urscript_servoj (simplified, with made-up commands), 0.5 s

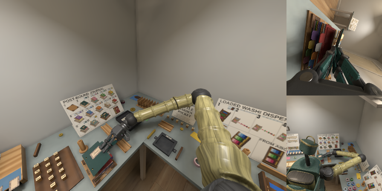R joints 94 53 65 121 -12 -40 -11, 530 -5 87, -33 90 -29, -10 27 96, 2. Torso joints 562. Base. Head -29 30. Camera 129 -45 636, 76 -42 -50, -49 -87 0
servoj([1.6473, 0.9270, 1.1383, 2.1074, -0.2046, -0.6921, -0.1889])
rq_move(250)
set_torso([0.562])
set_base([0.000, 0.000, 0.0000])
set_head([-0.5067, 0.5219])

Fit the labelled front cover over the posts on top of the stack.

servoj([1.6627, 0.9226, 1.1238, 2.1073, -0.2191, -0.6911, -0.1721])
rq_move(198)
set_base([0.000, 0.000, 0.0003])
